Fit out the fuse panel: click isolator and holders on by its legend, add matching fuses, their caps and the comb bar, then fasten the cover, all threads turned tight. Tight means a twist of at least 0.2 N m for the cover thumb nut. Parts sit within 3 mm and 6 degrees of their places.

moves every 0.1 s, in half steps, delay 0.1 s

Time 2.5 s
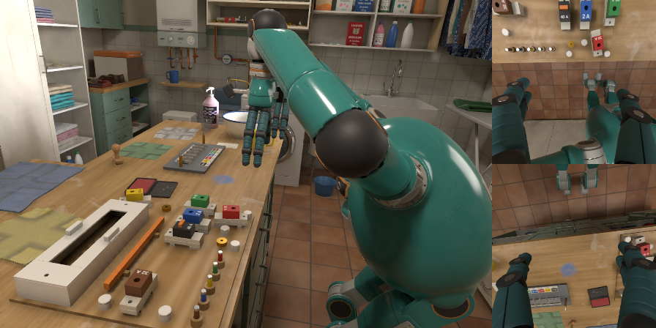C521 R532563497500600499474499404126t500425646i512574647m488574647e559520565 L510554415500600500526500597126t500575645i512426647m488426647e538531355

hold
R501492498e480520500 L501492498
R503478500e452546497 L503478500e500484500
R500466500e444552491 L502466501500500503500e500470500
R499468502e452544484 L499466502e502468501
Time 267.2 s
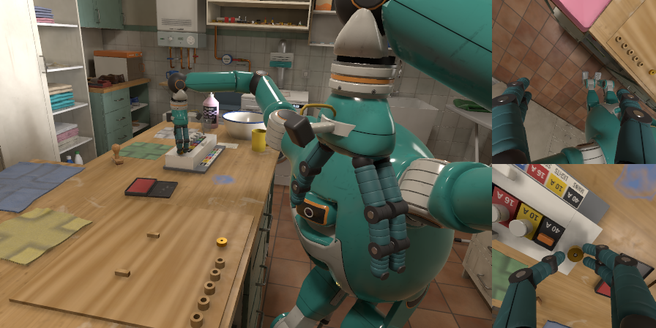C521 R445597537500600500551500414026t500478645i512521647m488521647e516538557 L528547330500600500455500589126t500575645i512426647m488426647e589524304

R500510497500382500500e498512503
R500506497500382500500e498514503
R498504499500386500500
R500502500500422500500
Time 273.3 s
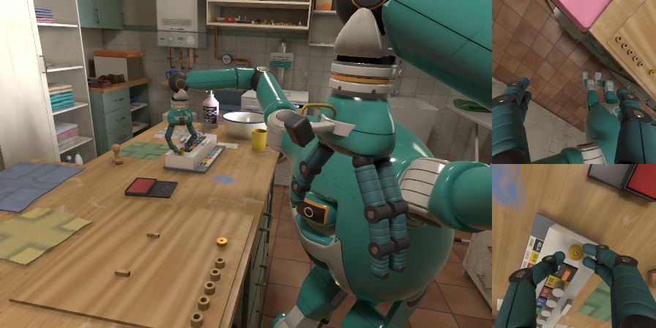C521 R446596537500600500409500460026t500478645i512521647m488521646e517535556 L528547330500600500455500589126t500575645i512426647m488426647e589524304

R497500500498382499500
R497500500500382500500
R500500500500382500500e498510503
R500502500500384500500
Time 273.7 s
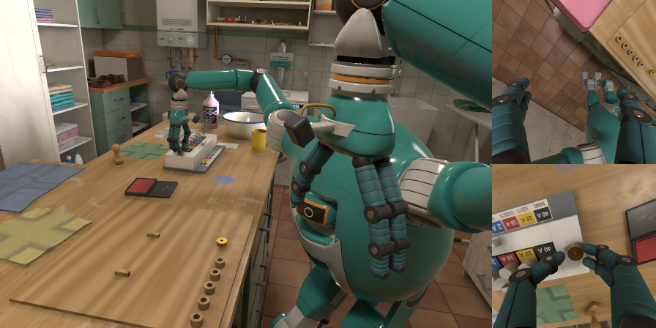C521 R446597537500600500472500404026t500478645i512521647m488521646e517536556 L528547330500600500455500589126t500575645i512426647m488426647e589524304

R497504500500384500500
R498508499500382500500e496510502
R498510499500382500500e496514502
R498512499500382500500e496512502
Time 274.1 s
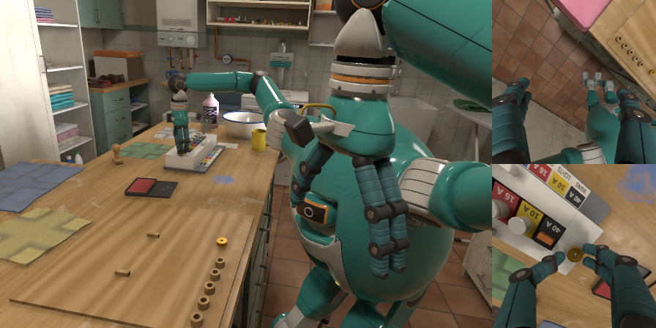C521 R445598537500600500555500417026t500478645i512521647m488521646e517538557 L528547330500600500455500589126t500575645i512426647m488426647e589524304

R498510499500382500500e499508502
R500506497500384500500e499506502
R500502497500392500500
R501500498500430500500
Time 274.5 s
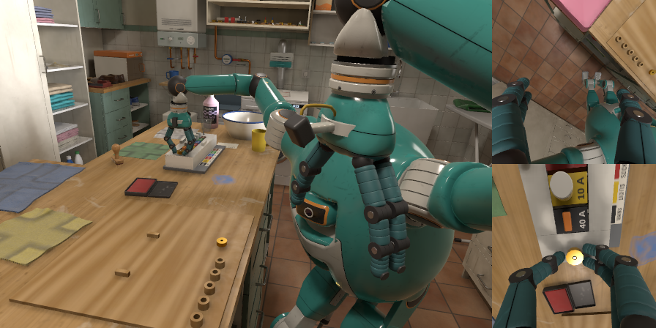C521 R445600536500600500599500487026t500478645i512521647m488521646e516540557 L528547330500600500455500589126t500575645i512426647m488426647e589524304

hold
R500500500500496500500
hold
Rt500504500i500496500m500496500
R499500502500504500500t500505500i500495500m500495500
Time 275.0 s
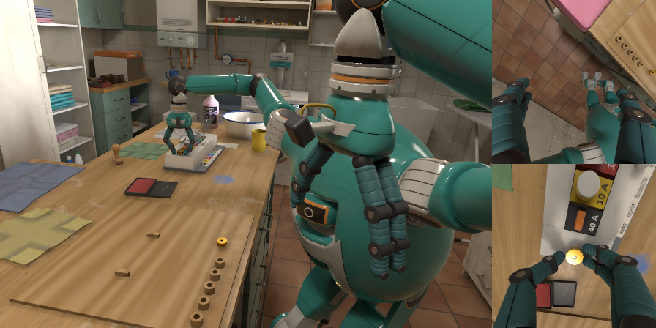C521 R445600536500600500600500508026t500478645i512521647m488521646e516541557 L528547330500600500455500589126t500575645i512426647m488426647e589524304

R500500503500506500500i500495500
R502500501500510500500t500499500i500495500m500495500
R500500500500514500500t500499500i500495500m500501500
R500500500500524500500t500503499i500499499m500499499
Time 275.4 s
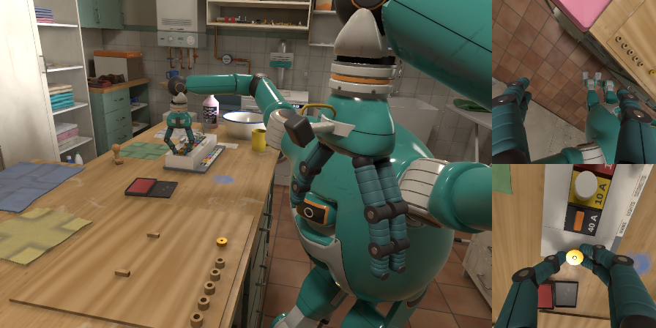C521 R445600536500600500600500504019t500481646i512516647m488517647e516540557 L528547330500600500455500589126t500575645i512426647m488426647e589524304

R500500500500540500500t500508498i500498499m500497499
R500500500500570500500t500509497i500496498m500494498e500502500
R500500500500598500500t500506498m500495499
R502500501500610500500t500506498i500495498
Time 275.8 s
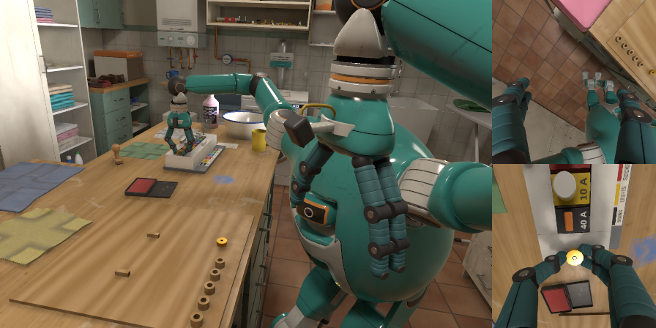C521 R445600536500600500596500472017t500482645i512515647m488516646e516540557 L528548330500600500455500589126t500575645i512426647m488426647e589524304

R502500501500614500500t500507498i500494498m500495498e503494500
R502500501502614501500t500508497m500494498
R502500501502614501500t500509497i500493498m500493498
R502500501500614500500
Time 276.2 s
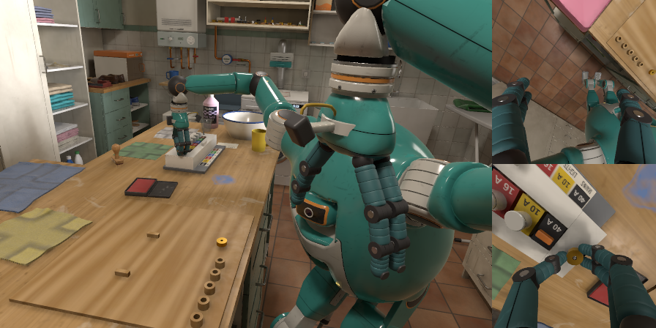C521 R445600537500600500545500411016t500482645i512515646m488516646e516539557 L528547330500600500455500589126t500575645i512426647m488426647e589524304

R502500501500614500500e501496498
R502500501500614500500
R502500501500614500500m500493497
R503500500500614500500e501492498
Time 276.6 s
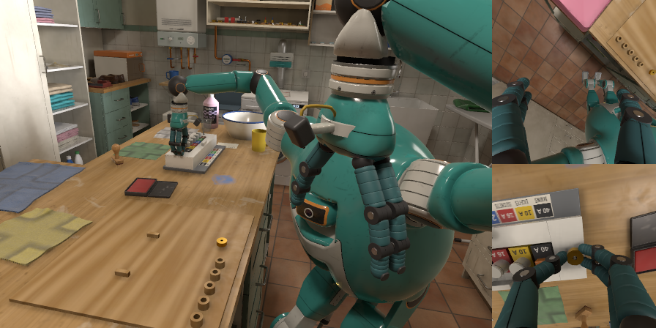C521 R446600537500600500463500407016t500483645i512515646m488516646e517537556 L528548330500600500455500589126t500575645i512426647m488426647e589524304

R503502500500614500500
R503502500500614500500
R503500500500614500500e504492498
R503502500500614500500
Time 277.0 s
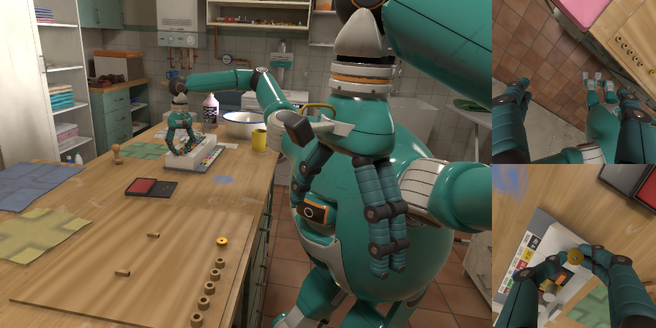C521 R446600536500600500406500465015t500483645i512515646m488516646e517535556 L528547330500600500455500589126t500575645i512426647m488426647e589524304

R503502500501614498500
R503502500501614498500e498492496
R501502498501614498500
R503502500500614500500
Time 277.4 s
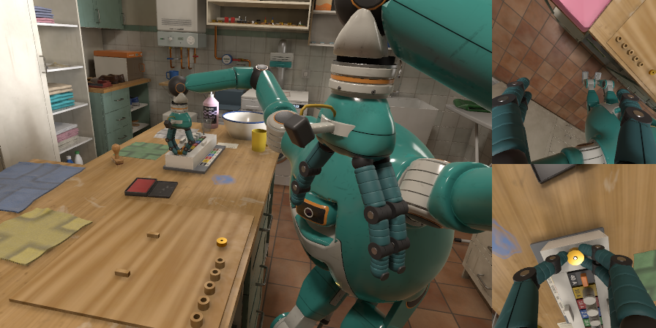C521 R446599536500600500411500546015t500483645i512515646m488516646e517533555 L528548330500600500455500589126t500575645i512426647m488426647e589524304

R503502500500614500500e500492497
R503502500501614498500
R501502498501614498500
R501502498501614498500
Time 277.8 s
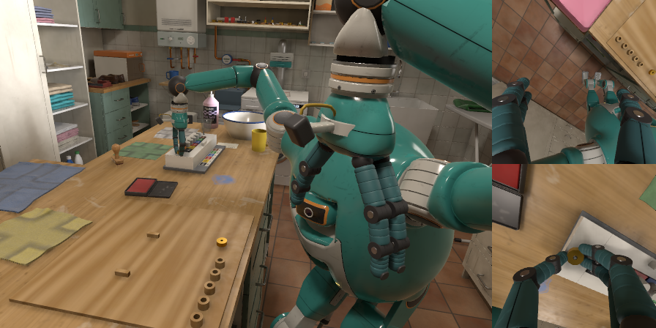C521 R445599536500600500475500597015t500483645i512515646m488516646e517531554 L528547330500600500455500589126t500575645i512426647m488426647e589524304

R503502500500614500500e502492497
R503502500500614500500
R503502500500606500500
R501502498498566499500i500495498m500493498
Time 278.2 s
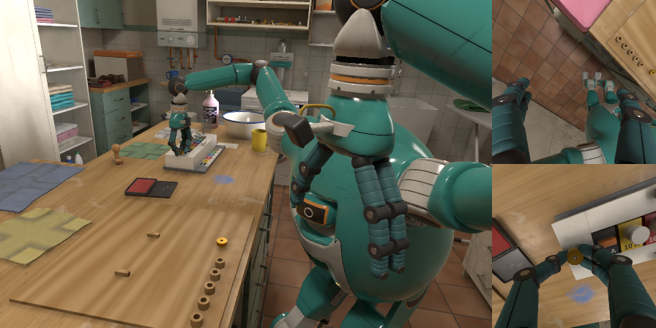C521 R445599536499600500556500583015t500483645i512514646m488516646e516528553 L528548330500600500455500589126t500575645i512426647m488426647e589524304

R501502498500526500500
R500500500500498500500t500511496m500497499
hold
hold
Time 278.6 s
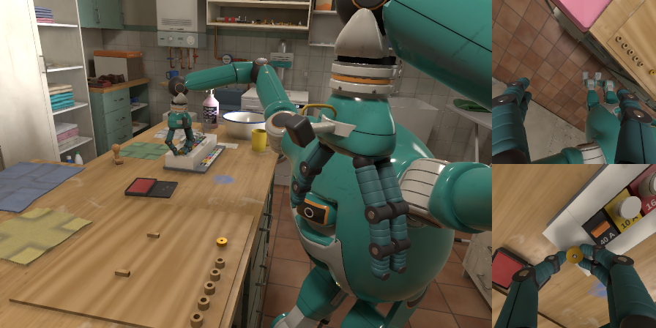C521 R445599536500600500576500565017t500481646i512516646m488513645e516527552 L528547330500600500455500589126t500575645i512426647m488426647e589524304

hold
Ri500491498
Rt500509496i500493498
R499500502500496500500t500504499i500497499m500499500
R499498502500488500500t500499500i500501500m500501500
R500494500500452500500t500498500i500502500m500502500
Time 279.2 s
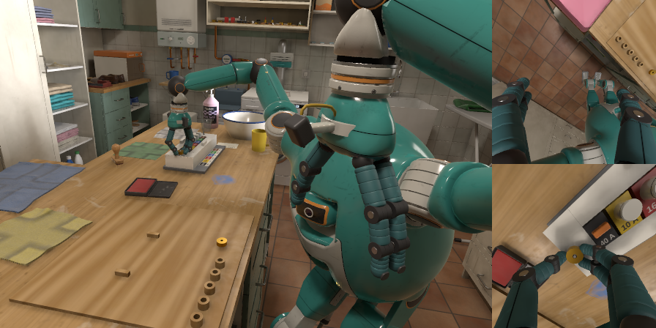C521 R445599536500600500575500566017t500481646i512516646m488514646e516527552 L528547330500600500455500589126t500575645i512426647m488426647e589524304

R500488500500412500500t500497500i500503500m500503500
R500486500500390500500t500497500i500503500m500503500e502512507
R500488500500384500500e500516507
R501494498500384500500t500499500m500503500e502514507
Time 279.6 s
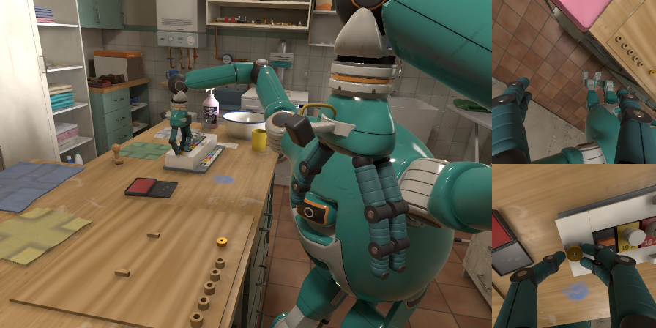C521 R445597536500600500529500596023t500478646i512519647m488517646e517529553 L528547330500600500455500589126t500575645i512426647m488426647e589524304

R503498500500384500500
R503498502500384500500t500501500m500503501
R503500502500382497500e501512506
R502500501500382497500
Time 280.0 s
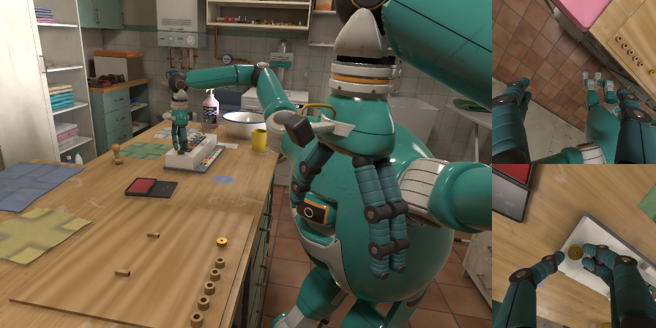C521 R446596536499600500447499585026t500477646i512521647m488519646e517531554 L528547330500600500455500589126t500575645i512426647m488426647e589524304

R499500502500384500500
R500500503500384500500e501512506
R500500503500384500500
R499500502498384499500
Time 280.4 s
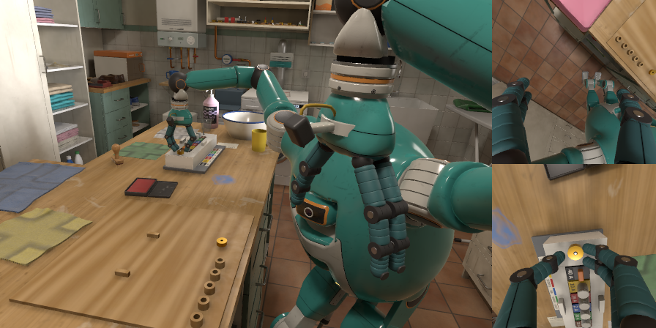C521 R446596536500600500401500515026t500478646i512521647m488521647e517533555 L528547330500600500455500589126t500575645i512426647m488426647e589524304

R499502502498384499500e498512503
R497500500500384500500
R499500502500382500500
R499500502500382500500e498512503
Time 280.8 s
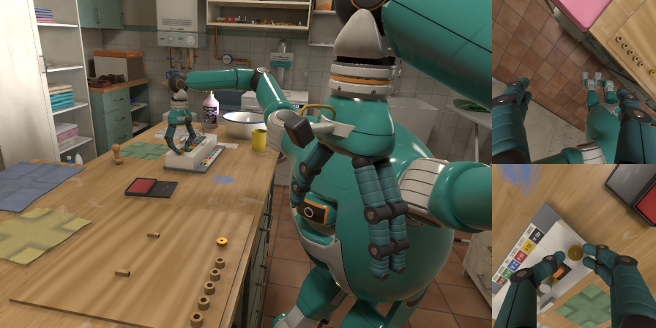C521 R446597537500600500424500435026t500478646i512521647m488521647e517536556 L528548330500600500455500589126t500575645i512426647m488426647e589524304

R497500500500384500500
R498502499500384500500
R498504499501384498500e496510502
R498508499500384500500
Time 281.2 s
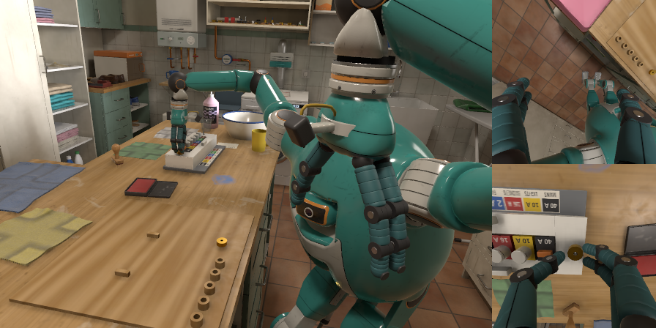C521 R445597537500600500500500400026t500478646i512521647m488521647e517537556 L528547330500600500455500589126t500575645i512426647m488426647e589524304

R498510499498384499500
R500512500500384500500
R498510499500384500500e498512503
R498506499500384500500e498514503
